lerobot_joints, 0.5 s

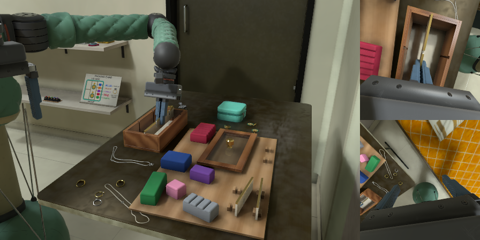R joints 100 33 -86 99 99 -98 67, 772 -67 246, 0 0 -100, 0 -100 0, 110. L joints 83 84 -89 125 94 -69 -27, 600 422 51, 13 -28 -95, -91 -41 0, 3. Torso joints 494. Camera 1320 -184 441, -66 64 -38, 70 72 -1
{"right_j1.pos": 99.8, "right_j2.pos": 33.5, "right_j3.pos": -86.0, "right_j4.pos": 99.4, "right_j5.pos": 99.1, "right_j6.pos": -97.5, "right_j7.pos": 66.8, "right_grip.pos": 100, "left_j1.pos": 83.4, "left_j2.pos": 83.9, "left_j3.pos": -89.0, "left_j4.pos": 124.6, "left_j5.pos": 93.9, "left_j6.pos": -69.2, "left_j7.pos": -26.9, "left_grip.pos": 3, "t1.pos": 493.9}

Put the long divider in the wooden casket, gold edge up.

{"right_j1.pos": 99.8, "right_j2.pos": 33.5, "right_j3.pos": -86.0, "right_j4.pos": 99.4, "right_j5.pos": 99.1, "right_j6.pos": -97.5, "right_j7.pos": 66.8, "right_grip.pos": 100, "left_j1.pos": 82.4, "left_j2.pos": 83.8, "left_j3.pos": -89.3, "left_j4.pos": 124.4, "left_j5.pos": 93.1, "left_j6.pos": -68.1, "left_j7.pos": -27.0, "left_grip.pos": 0, "t1.pos": 493.9}
